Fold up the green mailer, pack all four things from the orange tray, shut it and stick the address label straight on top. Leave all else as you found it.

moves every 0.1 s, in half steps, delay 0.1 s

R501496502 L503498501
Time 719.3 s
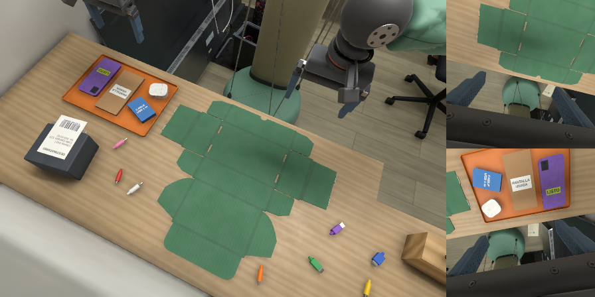C564 R439622389500600500408500538110e424607509 L557611331500600500408500538110e682562347

B500503499
B502511496
B503522492
R508496498 L506498499 B505534488
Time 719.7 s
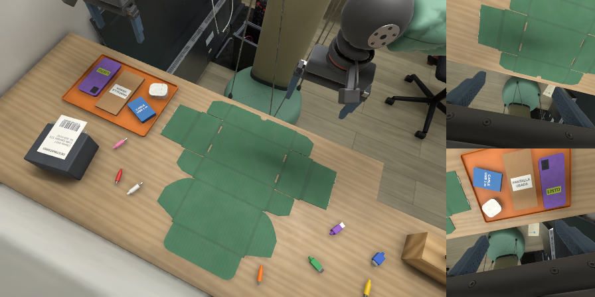C564 R440622389501600500408501539110e426607508 L558611330501600500408500539110e683562346

B507543484
B508551482
B508555481
B509558479
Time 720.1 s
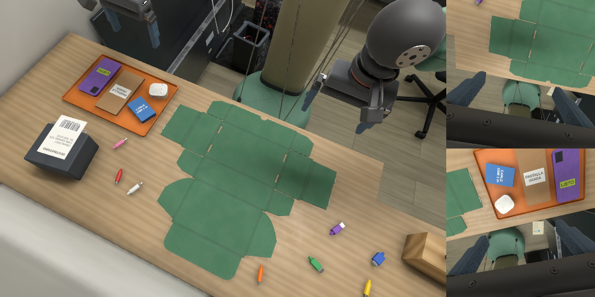C564 R452622385500600500410500543110e440607505 L567611321500600500410500543110e692562333

B509559478
B509557480
B508552482
B507545484
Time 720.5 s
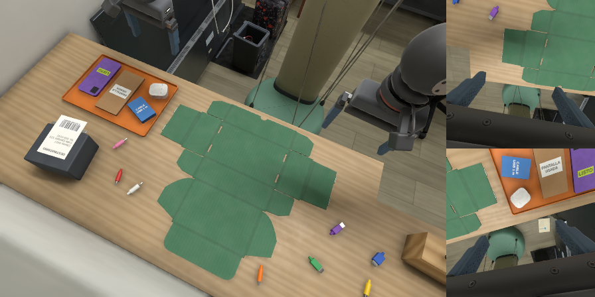C564 R465622381500600500412500548110e461607502 L576611310500600500413500548110e700562315

B505536487
B504524492
B502514496
hold
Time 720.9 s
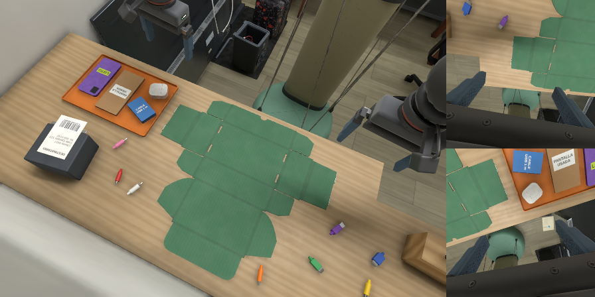C564 R473622377500600500414500551110e475607499 L582611303500600500414500551110e707562301

hold
hold
hold
hold
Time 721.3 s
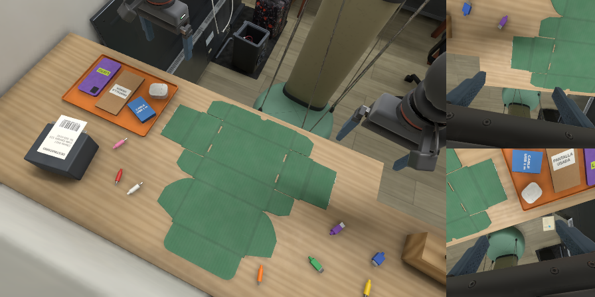C564 R472622378500600500414500551110e475607498 L581611304500600500414500551110e707562301

L504498499
L502498503501500502500
L497496510502498503500
L490496517505498504500e488500497
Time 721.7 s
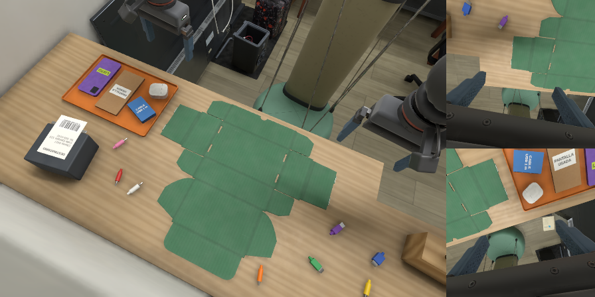C564 R473622378500600500414500551110e475607498 L581611304499600501414499551110e707562302

L484494525509496506500e485494494
L480492530512494509500e484496495
L475490536516492511500e485500496
L472490543518492511500e482500496
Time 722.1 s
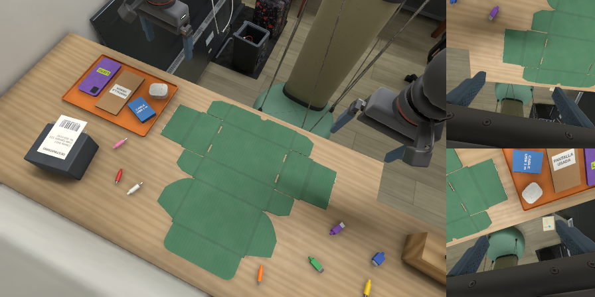C564 R472622378500600500414500551110e475607498 L577610309495600507413492548110e706561301

L468486551521490512500e482494493
L464482559527486512500e480494493
L461476564530484513500e480492493
L457470569532482513500e480492493
